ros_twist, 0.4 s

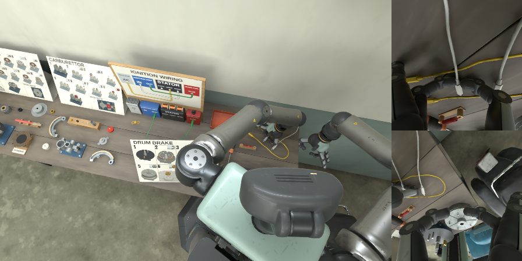R 543 -133 153, -16 -3 -99, -11 -99 4, 23, tips 0 -22 129, 23 101 131, 0 19 131, -23 102 130. L 567 61 -1, -11 13 -99, -40 -91 -7, 5, tips 0 15 126, 23 -98 133, 0 -8 129, -23 -98 133. Base. Camera -46 139 1208, 31 22 -93, 59 -81 0

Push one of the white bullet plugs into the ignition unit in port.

right_twist: {linear: {x: 0.001, y: 0.037, z: -0.031}, angular: {x: 0.00, y: 0.00, z: 0.00}}
right_gripper: {position: 0.023}
right_thumb: {thumb_x: 0.000, thumb_y: 0.000, thumb_z: 0.000}
right_index: {index_x: 0.000, index_y: 0.000, index_z: 0.000}
right_middle: {middle_x: 0.000, middle_y: 0.000, middle_z: 0.000}
right_ring: {ring_x: 0.000, ring_y: 0.000, ring_z: 0.000}
left_twist: {linear: {x: -0.018, y: 0.051, z: 0.134}, angular: {x: 0.00, y: 0.00, z: 0.01}}
left_gripper: {position: 0.000}
left_thumb: {thumb_x: 0.000, thumb_y: 0.004, thumb_z: 0.004}
left_index: {index_x: 0.000, index_y: 0.015, index_z: 0.010}
left_middle: {middle_x: 0.000, middle_y: -0.006, middle_z: 0.007}
left_ring: {ring_x: 0.000, ring_y: 0.020, ring_z: 0.014}
cmd_vel: {linear: {x: 0.000, y: 0.000}, angular: {z: 0.000}}
